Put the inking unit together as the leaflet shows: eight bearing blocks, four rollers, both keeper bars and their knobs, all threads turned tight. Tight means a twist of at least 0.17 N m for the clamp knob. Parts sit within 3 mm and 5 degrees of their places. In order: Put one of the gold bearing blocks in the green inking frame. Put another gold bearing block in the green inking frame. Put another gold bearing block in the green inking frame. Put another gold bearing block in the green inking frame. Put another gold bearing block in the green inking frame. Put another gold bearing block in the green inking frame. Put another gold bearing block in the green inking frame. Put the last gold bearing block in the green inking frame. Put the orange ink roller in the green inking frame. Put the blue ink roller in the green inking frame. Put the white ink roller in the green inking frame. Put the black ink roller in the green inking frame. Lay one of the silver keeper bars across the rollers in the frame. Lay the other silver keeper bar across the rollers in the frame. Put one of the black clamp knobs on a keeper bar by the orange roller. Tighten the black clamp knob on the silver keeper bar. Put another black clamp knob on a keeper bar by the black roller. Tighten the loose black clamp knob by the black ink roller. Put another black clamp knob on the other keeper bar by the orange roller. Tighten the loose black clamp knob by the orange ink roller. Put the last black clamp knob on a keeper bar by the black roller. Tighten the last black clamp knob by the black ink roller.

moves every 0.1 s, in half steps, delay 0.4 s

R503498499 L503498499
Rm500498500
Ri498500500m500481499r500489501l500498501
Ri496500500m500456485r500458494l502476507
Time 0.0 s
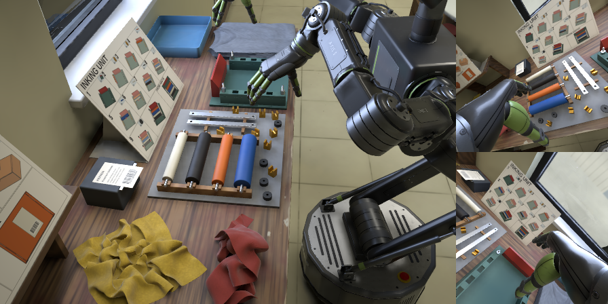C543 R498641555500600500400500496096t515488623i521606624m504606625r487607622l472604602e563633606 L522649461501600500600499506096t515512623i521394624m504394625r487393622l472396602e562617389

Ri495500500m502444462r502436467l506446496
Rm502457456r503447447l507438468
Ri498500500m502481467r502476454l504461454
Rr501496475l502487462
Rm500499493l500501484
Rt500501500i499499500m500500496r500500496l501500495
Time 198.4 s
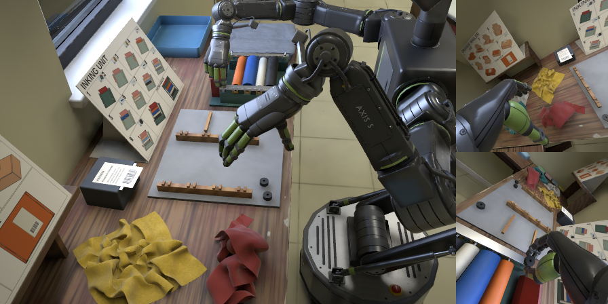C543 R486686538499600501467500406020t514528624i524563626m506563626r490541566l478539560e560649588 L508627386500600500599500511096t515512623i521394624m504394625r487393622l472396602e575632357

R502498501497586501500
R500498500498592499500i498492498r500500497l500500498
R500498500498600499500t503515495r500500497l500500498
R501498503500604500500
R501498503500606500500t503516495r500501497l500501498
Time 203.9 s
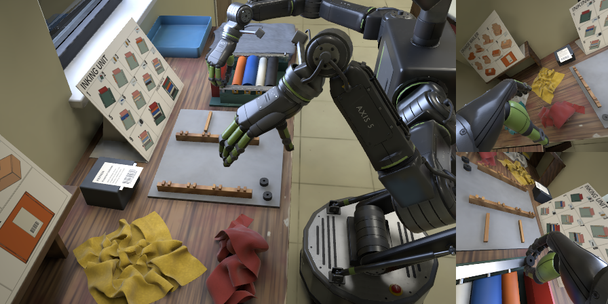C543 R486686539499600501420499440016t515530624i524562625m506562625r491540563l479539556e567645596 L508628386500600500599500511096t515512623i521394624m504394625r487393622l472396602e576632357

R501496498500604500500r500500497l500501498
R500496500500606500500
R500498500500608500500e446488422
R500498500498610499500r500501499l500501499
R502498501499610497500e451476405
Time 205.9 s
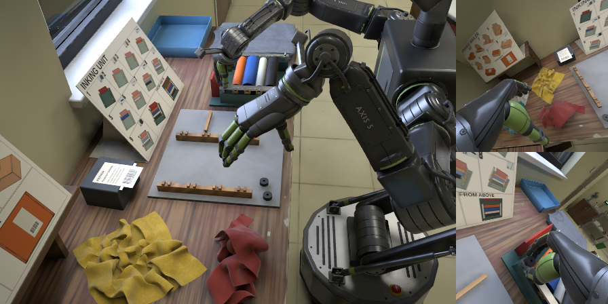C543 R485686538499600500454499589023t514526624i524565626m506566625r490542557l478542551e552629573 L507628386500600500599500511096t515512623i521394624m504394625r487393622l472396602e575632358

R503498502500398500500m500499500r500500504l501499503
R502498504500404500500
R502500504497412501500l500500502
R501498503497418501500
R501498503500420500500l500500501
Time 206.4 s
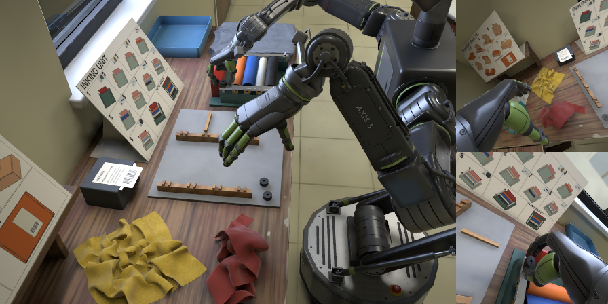C543 R486686538500600501402499522032t515523624i524570626m506571625r490540564l479539556e562631589 L507628386500600500599500511096t515512623i521394624m504394625r487393622l472396602e575632358

R501498503500418500500
R501498503500414500500e471566479
R502498504500408500500
R502502504500400500500
R502498501501394503500
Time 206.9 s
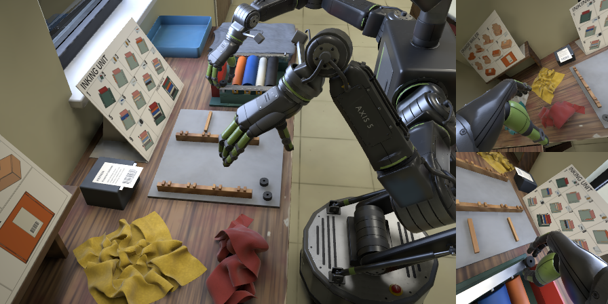C543 R486686538499600501422500438031t515523624i524570626m506570625r490540566l479539559e566640595 L507628386500600500599500511096t515512623i521394624m504394625r487393622l472396602e575632358

R503498499500410500500
R503496499500450500500
R503496502
hold
hold
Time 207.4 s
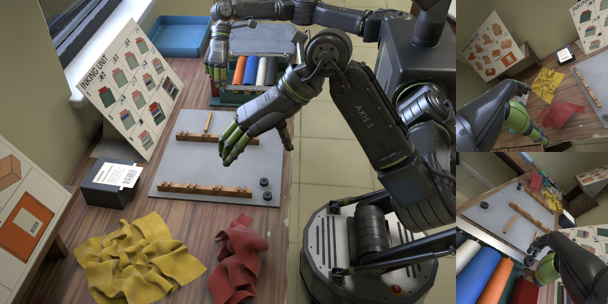C543 R486686538498600499499499400031t515523624i524570626m506570625r490540566l479539559e553648579 L507628386500600500599500511096t515512623i521394624m504394625r487393622l472396602e575632357

hold
Rt500503500i500496500m500497500
R502500501502504501500t500504500i500494500m500495500
R502498501500508500500
R502498504500514500500t500503500i500494500m500495500
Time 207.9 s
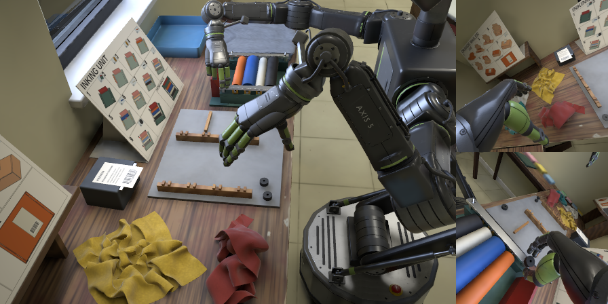C543 R486686539498600499512499401031t515523624i524570626m506570625r490540566l479539559e552648577 L508628386500600500599500511096t515512623i521394624m504394625r487393622l472396602e575632357

R502498501500538500500t500503500i500494500m500495500
R502498501500566500500t500503500i500496500m500495500
R503498502499584502500t500499500i500498499m500499500e551496571
R503500502497594501500t502506498i499496498m500498498
R503498502497594501500t503513496i498493497m500495497r500500497l500500498
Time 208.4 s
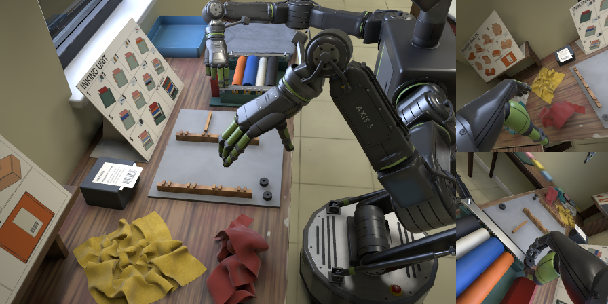C543 R486686538499600500503500400021t515528624i524563626m506564625r490540566l479539559e554649581 L507628386500600500599500511096t515512623i521394624m504394625r487393622l472396602e575632357

R501498503497590501500t502517495i498491497m499492496l501500497
R502498501499586502500t502515496m499491497r500500497
R502498501499586502500r500500497l501501497
R502496501498588499500m500492497r500500497
R502496501498592499500i499491497l500500498
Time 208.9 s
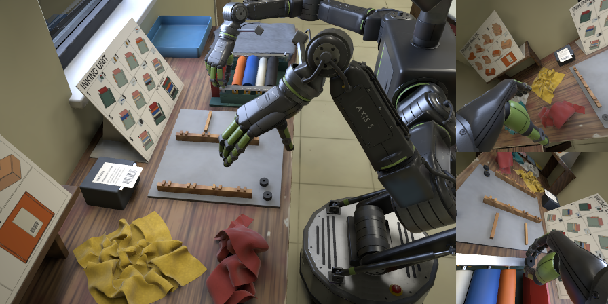C543 R486686538499600501431500428017t515530623i524561625m506563625r490540564l479539558e566646595 L508628386500600500599500511096t515512623i521394624m504394625r487393622l472396602e575632357

R502498501500598500500r500500497l500500498
R502498501500604500500
R502498501500608500500
R502496501500608500500t501514496r500501498l500501498e446486422
R502496501498608499500
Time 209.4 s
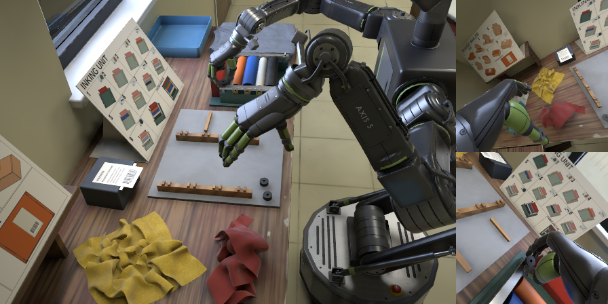C543 R486686538499600500400499501016t515530623i524561625m506563625r490540560l479539554e563641592 L507628386500600500599500511096t515512623i521394624m504394625r487393622l472396602e575632358

R502498501498608499500e454474408
R502498501499606497500t502514496r499501499l500501499e460458401
R504496500501576498500e475462423
R504496500500534500500
Rt503514496r500502499l500501500
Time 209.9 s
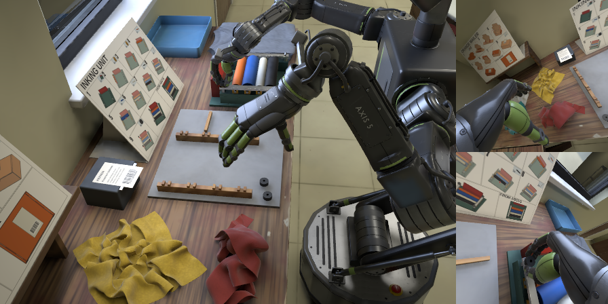C543 R485686538499600500438500579016t514530624i525560625m506562625r490541557l479540552e552639577 L507628386500600500599500511096t515512623i521394624m504394625r487393622l472396602e575632358

hold
Rt503513497i498493498m500493498
R503496499500496500500t501506499i499497499m500497499r500499500
R503496499500492500500t499500500i500501500m500501500l500499500e503488502
R502498501500466500500t499497500i500502500m500502500e512472519
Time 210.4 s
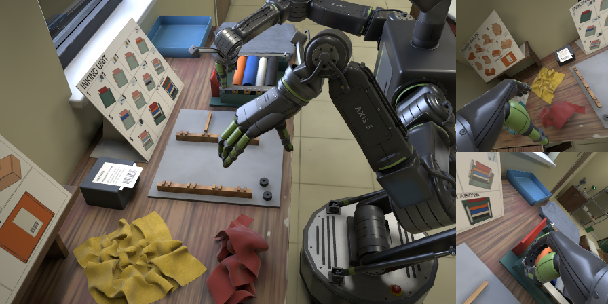C543 R485686538499600500488500599016t514530624i525560625m506562625r490543556l478542551e547633563 L507628386500600500599500511096t515512623i521394624m504394625r487393622l472396602e575632358

R502498501500432500500t499495500i500504500m500504500
R503498502500408500500t500494500i500508500m500506500r500498502l500500501
R503498502500398500500t501496500m500506499r500499506l501499503
R502498501500396500500i499504500m500503500r500499505l502497504
R503498499500396500500l501498505
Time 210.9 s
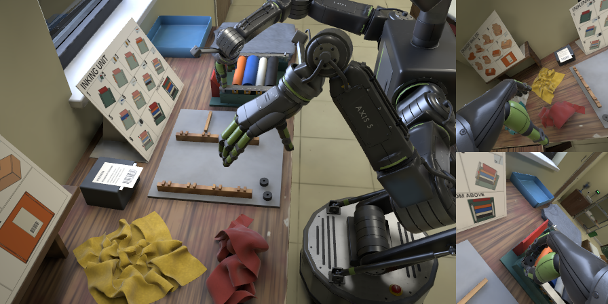C543 R485686538499600500477500597019t514529624i525563625m506564626r490542556l478541551e548630565 L507628386500600500599500511096t515512623i521394624m504394625r487393622l472396602e575632358

R504498500500396500500r500500502e551516571
R503498502499398502500r500500502
R502498504499406502500r500500502l500500502
R501500503499414502500r500500502
R499496502497424501500r500500502l501500502
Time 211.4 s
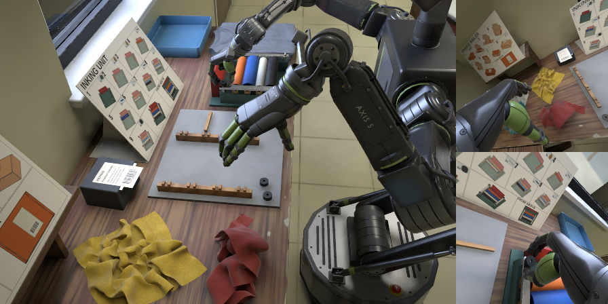C543 R485686538500600501409500541031t515523624i524570625m506571625r490541561l479539555e559630585 L507628386500600500599500511096t515512623i521394624m504394625r487393622l472396602e575632358

R501498503497452501500r500500502
hold
Rl500500501
hold
R501498503
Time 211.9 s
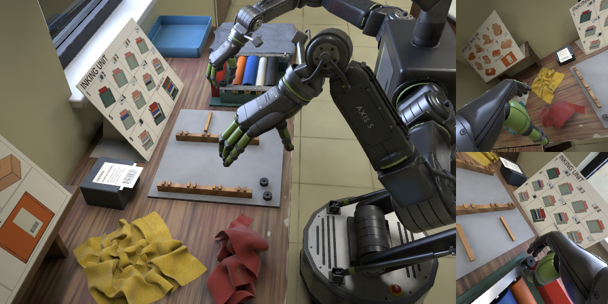C543 R485686538499600500411499455031t515523624i524570625m506570626r490541565l479539559e568637596 L507628386500600500599500511096t515512623i521394624m504394625r487393622l472396602e575632357

R501498503
Rt500504501i500495500m500495500
R503498502500502500500
R503498502500506500500t500504500i500495500m500494500e499488497
R503498502500508500500t500506500i500495500m500494500e499488497
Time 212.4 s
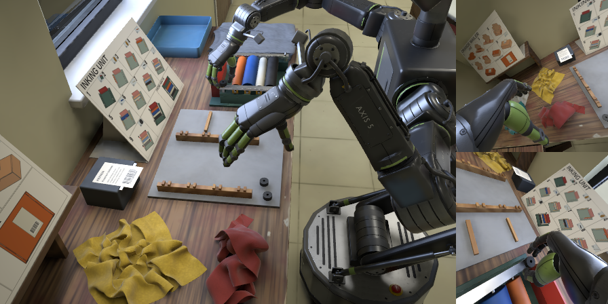C543 R485686538499600500412499452031t515523624i524570625m506570626r490541566l479539560e568637596 L507628386500600500599500511096t515512623i521394624m504394625r487393622l472396602e575632357

R502498501500524500500t500506500i500495500m500494500
R502500501500552500500t501500500i500495500m500499500
R502498501500576500500t501504498i500498499m500497498
R502500501500590500500t502511497i499496499m500494497r500500498l500501498
R501498503500598500500t502517495i498494498m500490496r500500497l501500497e462472450
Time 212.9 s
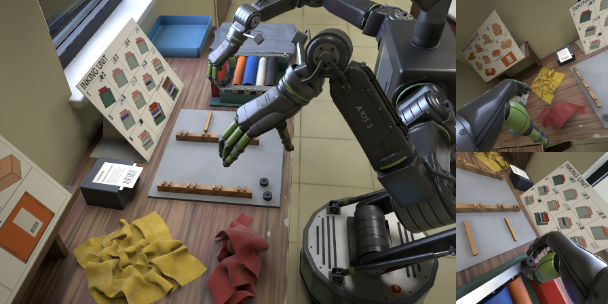C543 R486686538499600500410499457020t515528625i524563626m506564626r490541566l479539560e568635596 L507628386500600500599500511096t515512623i521394624m504394625r487393622l472396602e575632357

R501498503498600499500t502517495i498493498m499490496
R501498503500598500500i498492497m499489496r500500497l501501497
R501498503500598500500t501517495i499492497r500500497l501500497e452490424
R501498503500598500500m500490496
R503496502500598500500r500500497l500500498
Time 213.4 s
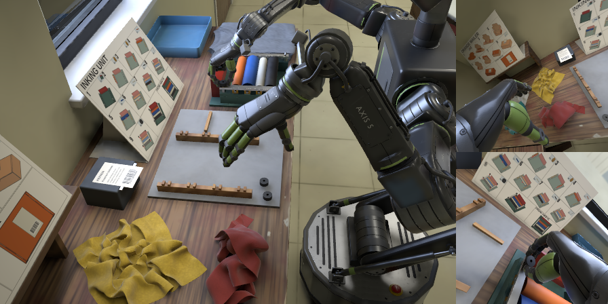C543 R485686538499600500405499531017t515530624i524562626m507563626r490541563l479539558e560629586 L507628386500600500599500511096t515512623i521394624m504394625r487393622l472396602e575632358

R503496502500576500500
R503498502500538500500t503517495r500501497l500501498
hold
hold
Rt505517495r499501498l500501499
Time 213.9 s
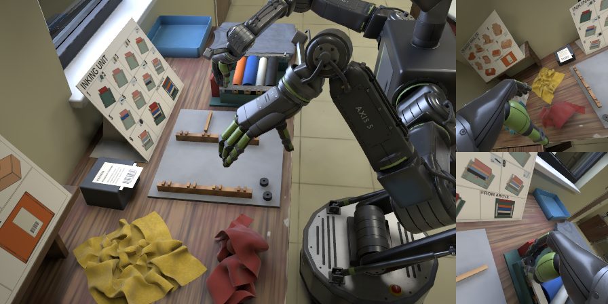C543 R485686538499600500458500591016t514530624i524560625m506563626r490540560l479539554e550629570 L507628386500600500599500511096t515512623i521394624m504394625r487393622l472396602e575632358

R503496502500498500500t502509498i499497499m500495498r500500499
R503496502500494500500t499500500i499500500m500499500r500500501l500500501
R503498502500472500500t500498500i500502500m500502500l500499501
R504498500500438500500t500496500i500504500m500504500r500500501e524486546
R504498500500412500500t500494500i500508500m500507500r500500502l500500501
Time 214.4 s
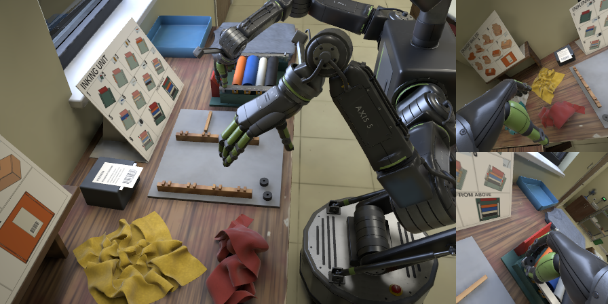C543 R485686538499600500474500596016t513530624i524560625m506563626r490542556l479541552e548630566 L507628386500600500599500511096t515512623i521394624m504394625r487393622l472396602e575632358

R503498502500400500500t501494500i500508500m500507499r500500503l500500503
R502496501500396500500t501497500m500503499r500500504l500499503e549504579
R502498501500394500500t502500500i500502500r500500502l500500502
R502498501499418502500t501501500r500500502l500500502
R503498502499460502500r500500502
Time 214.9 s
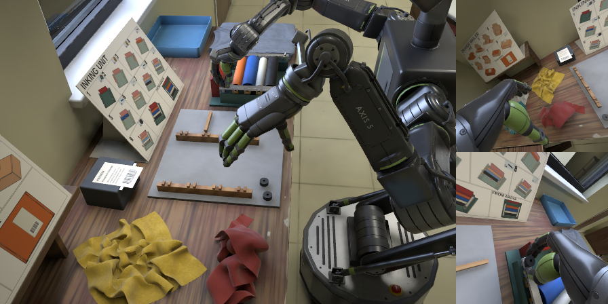C543 R486686538500600500425500566030t513524624i524568625m507570626r490541559l478540554e556629579 L508628386500600500599500511096t515512623i521394624m504394625r487393622l472396602e575632358

hold
Rr500500502l500500502
R502498501499500502500r500500502
hold
Rr500499502l501499502
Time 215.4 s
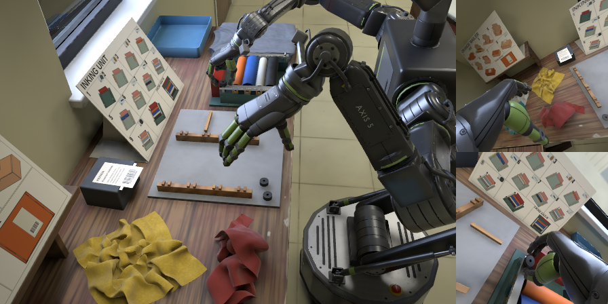C543 R486686538499600501401499515032t515523624i524570625m507571625r490541563l478540557e563631590 L507628386500600500599500511096t515512623i521394624m504394625r487393622l472396602e575632357

Rl501499501
hold
hold
R503498502
hold
hold
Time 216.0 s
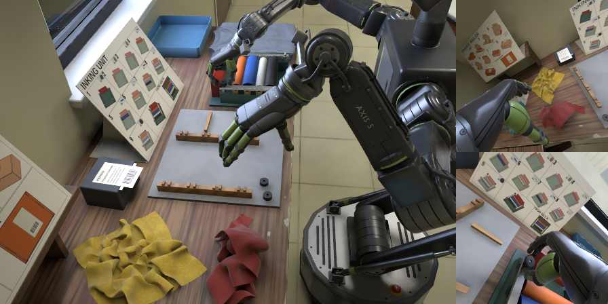C543 R486686538499600500401499515032t515523624i524570625m507571625r490540566l479539559e564631591 L507628386500600500599500511096t515512623i521394624m504394625r487393622l472396602e575632357

hold
R502498501t500505500i500496500m500496500
R502498501500502500500
R502498501500504500500t500505500i500496500m500496500
Rt500505500i500496500m500495500
R502498501500502500500t500504500i500496500
R502498501500504500500t500499500i500496500m500495500
R502498501500504500500i500496500m500501500
R502498501500508500500i500498500m500501500
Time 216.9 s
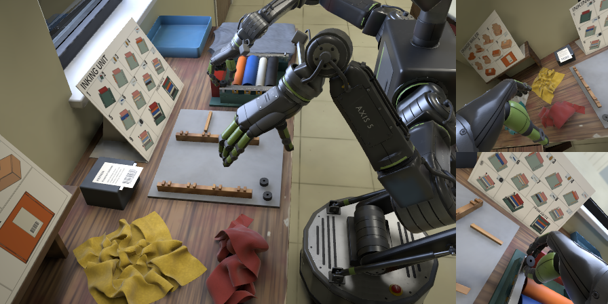C543 R486686538499600500401499517023t515528624i524566625m507566625r490540566l479539559e563631590 L507628386500600500599500511096t515512623i521394624m504394625r487393622l472396602e575632357

R503498502500520500500t502517495i499494498m499493497r500500499l500500499e490490485
R503498502500534500500t503530489i498488495m499486494r500500497l501500497
R502498501500540500500t503527491
R501498503500542500500t504528489i497487495m499485494r500500497
R502498504500544500500t506532486i497486495m499483492r500500497l501500497
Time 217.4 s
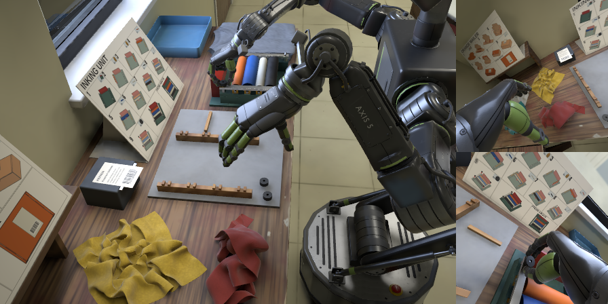C543 R486686538499600501403499526019t515529624i524562625m506565625r490540566l479539559e562630589 L507628386500600500599500511096t515512623i521394624m504394625r487393622l472396602e575632357

R502498504500544500500t507536483i497485494m499481491e481490468
R502498504500542500500t508538481i497483493m499479490r500500497
R501498505500542500500r499500497l500500498
R501498505500542500500t510538481m500479489
R501496505500544500500t511537481i495484493r500501497l500501498
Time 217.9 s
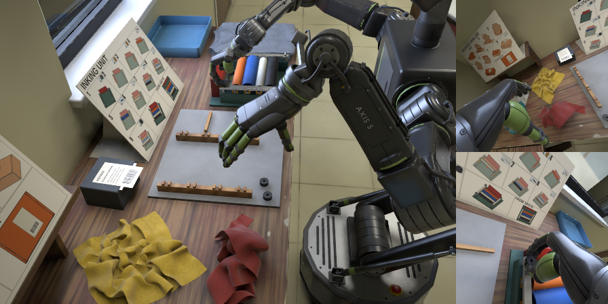C543 R485686538499600500420499560015t512532624i525560624m506564625r491540561l480539555e557629581 L507628386500600500599500512096t515512623i521394624m504394625r487393622l472396602e575632358

R503496506498544499500
R501496505498542499500
R504498505500542500500t513538481m498478489r499501499l500501499e483500462
R504496505500540500500
R503496502500526500500t516538481r499501499
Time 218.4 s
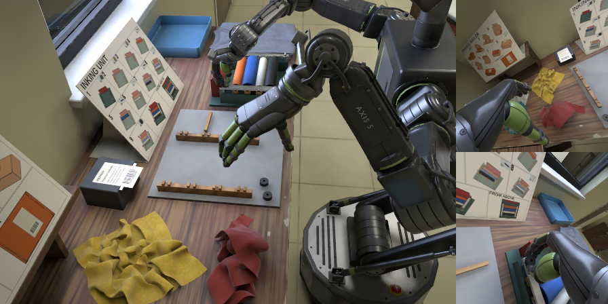C543 R485686538499600500446500584013t510533623i526559624m507564625r490540558l479540552e552629574 L507628386500600500599500511096t515512623i521394624m504394625r487393622l472396602e575632358

Rt518539480r500502499l500501499
hold
Rt519539480m493477489
Rt515530488i496487495m494481491
R503498502500496500500t505511497i498496498m497494498
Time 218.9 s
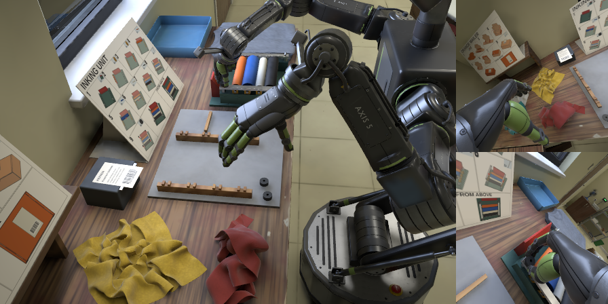C543 R485686538499600500474500596013t507533623i525559624m512564625r490542556l479541551e549630566 L507628386500600500599500511096t515512623i521394624m504394625r487393622l472396602e575632358

R503498502500488500500t499499500i500501500m500501500r500499500
R503498502500458500500t499497500i500503500m502503500
R505498503500424500500t500495499i500505500m502505499
R505498503500404500500t504491500i500510500m500508499r500500503l500499501e542492575
R503498502500398500500t506492501i500510501m497506500r500499504l500498505
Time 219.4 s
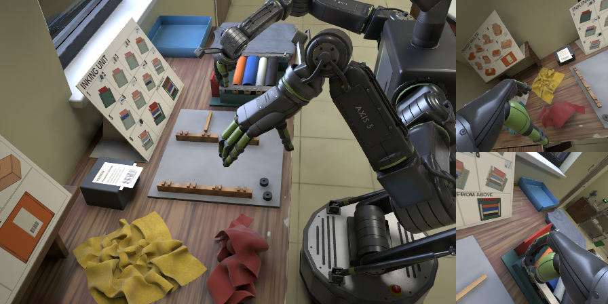C543 R485686538499600500469499595016t507531623i525560624m510565625r490543556l478542551e549629567 L507628386500600500599500511096t515512623i521394624m504394625r487393622l472396602e575632358

R503498499500396500500t506496501i499506501m496501501r500499508l500498504
R503498499500404500500t504500501i498501501m496498501r500499506l501499506e547516566
R502496501499438502500i499498500
Rm498499500r500500502l501500504
Ri500499500r500500502l500500502
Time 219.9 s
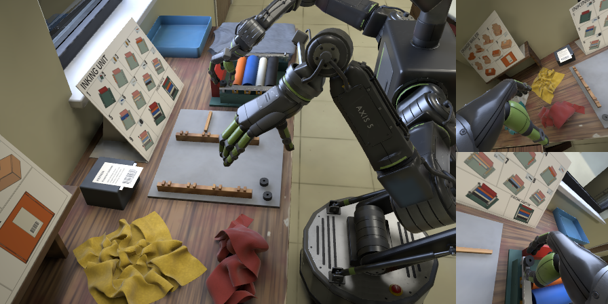C543 R486686538500600501409499542035t512522624i525572625m509573625r490541560l478540554e560630585 L508628386500600500599500511096t515512623i521394624m504394625r487393622l472396602e575632358

hold
Rt501505500i500495500m500494500l500500501
hold
R502500501500502500500t501505500i500494500m500494500
Rt500505500i500495500m500494500
